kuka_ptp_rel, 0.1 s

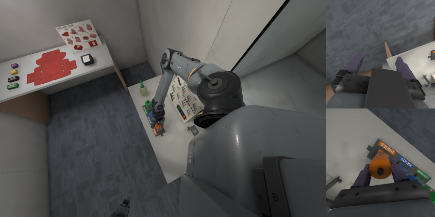R joints 54 55 -124 98 -20 -20 -141, 254 -305 147, 3 15 -99, 99 -16 0, 56. L joints -20 2 -3 122 3 -103 1, 314 235 314, 0 0 -100, 0 -100 0, 94. Torso joints 761. Base. Head -80 66. Camera 170 -59 1071, 7 -40 -91, -98 -18 0

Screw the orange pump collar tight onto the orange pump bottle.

R: PTP_REL {A1 0.10, A2 -1.50, A3 0.30, A4 -0.17, A5 -2.78, A6 -2.31, A7 2.25}
R: GRIP(49.7)
L: PTP_REL {A1 -0.02, A2 0.00, A3 -0.05, A4 -0.01, A5 0.00, A6 0.02, A7 0.04}
